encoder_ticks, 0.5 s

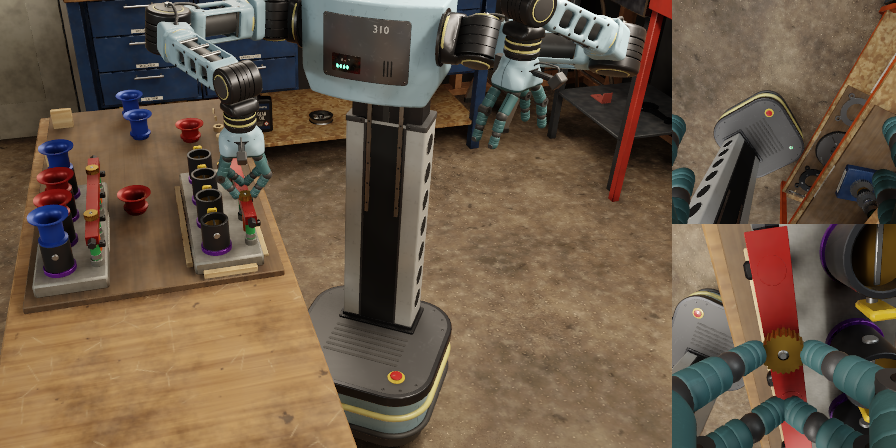R joints 98 32 -96 92 -82 91 -59, 483 -117 982, -6 -4 -100, 47 -88 0, 17, tips 19 -17 130, 19 17 130, -19 5 126, -19 -5 126. L joints 126 83 -95 118 -71 114 9, 355 353 1132, 0 0 -100, 87 -50 0, 112, tips 19 66 131, 19 -66 131, -19 -66 131, -19 66 131. Torso joints 695. Base. Camera 1592 489 1702, -79 -30 -54, -36 93 1
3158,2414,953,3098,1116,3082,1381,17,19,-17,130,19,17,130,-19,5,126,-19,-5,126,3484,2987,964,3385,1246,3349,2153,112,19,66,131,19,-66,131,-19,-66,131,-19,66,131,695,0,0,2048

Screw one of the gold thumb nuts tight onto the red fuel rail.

3163,2408,945,3096,1139,3024,2246,3,19,5,120,19,-16,113,-19,-13,115,-19,13,115,3483,2988,963,3387,1244,3347,2152,112,19,66,131,19,-66,131,-19,-66,131,-19,66,131,696,0,0,2048
